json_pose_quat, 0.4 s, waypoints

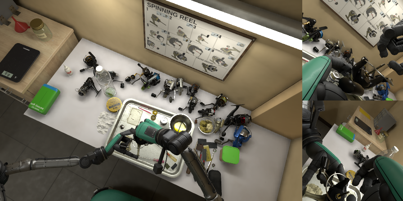R 528 7 247, 2 17 -99, 15 97 17, 8, tips 17 31 106, 18 63 108, 7 43 74, -10 40 66, -22 39 60. L 501 20 176, 19 -97 -16, -98 -20 2, 84, tips 15 6 125, 23 -91 126, 6 -97 127, -10 -43 56, -22 -42 51. Base. Camera 399 -78 1039, 34 12 -93, 35 -94 0
{"right": {"position": [0.528, 0.007, 0.247], "rotation": [0.002, 0.076, 0.993, 0.086], "gripper": 0.008, "thumb": [0.017, 0.031, 0.106], "index": [0.018, 0.063, 0.108], "middle": [0.007, 0.043, 0.074], "ring": [-0.010, 0.040, 0.066], "little": [-0.022, 0.039, 0.060]}, "left": {"position": [0.501, 0.020, 0.176], "rotation": [0.415, 0.594, -0.478, 0.496], "gripper": 0.084, "thumb": [0.015, 0.006, 0.125], "index": [0.023, -0.091, 0.126], "middle": [0.006, -0.097, 0.127], "ring": [-0.010, -0.043, 0.056], "little": [-0.022, -0.042, 0.051]}, "base": [0.000, 0.000, 0.000]}

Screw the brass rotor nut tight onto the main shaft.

{"right": {"position": [0.528, 0.002, 0.276], "rotation": [0.002, 0.077, 0.993, 0.085], "thumb": [0.018, 0.030, 0.106], "middle": [0.007, 0.044, 0.073], "little": [-0.021, 0.039, 0.059]}, "left": {"gripper": 0.069, "thumb": [0.017, -0.028, 0.127], "index": [0.023, -0.075, 0.126], "middle": [0.006, -0.080, 0.126], "ring": [-0.011, -0.042, 0.056]}}
